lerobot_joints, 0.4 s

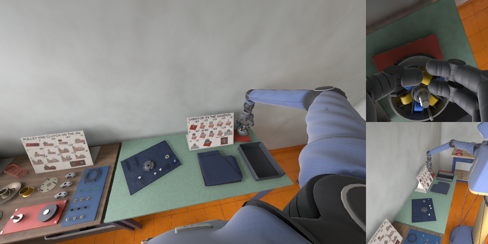R joints 79 61 -110 61 -61 -5 -140, 754 -834 895, 1 -24 -97, -59 -79 19, 4, tips 0 -16 159, 15 8 158, -15 13 161. Torso joints 914. Base. Camera 136 -35 1734, 69 -21 -69, -29 -96 0
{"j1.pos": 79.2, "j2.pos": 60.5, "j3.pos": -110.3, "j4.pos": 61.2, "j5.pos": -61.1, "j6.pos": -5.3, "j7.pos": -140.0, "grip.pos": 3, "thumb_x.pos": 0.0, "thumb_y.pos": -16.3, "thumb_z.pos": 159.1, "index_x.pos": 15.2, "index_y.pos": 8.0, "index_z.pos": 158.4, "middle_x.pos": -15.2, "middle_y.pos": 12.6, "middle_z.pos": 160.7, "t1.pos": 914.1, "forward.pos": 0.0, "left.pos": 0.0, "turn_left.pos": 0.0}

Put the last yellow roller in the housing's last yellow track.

{"j1.pos": 78.9, "j2.pos": 60.6, "j3.pos": -110.1, "j4.pos": 61.3, "j5.pos": -60.4, "j6.pos": -5.1, "j7.pos": -140.0, "grip.pos": 0, "thumb_x.pos": 0.0, "thumb_y.pos": -13.2, "thumb_z.pos": 157.7, "index_x.pos": 15.2, "index_y.pos": 7.7, "index_z.pos": 158.2, "middle_x.pos": -15.2, "middle_y.pos": 7.8, "middle_z.pos": 158.5, "t1.pos": 914.0, "forward.pos": 0.0, "left.pos": 0.0, "turn_left.pos": 0.0}
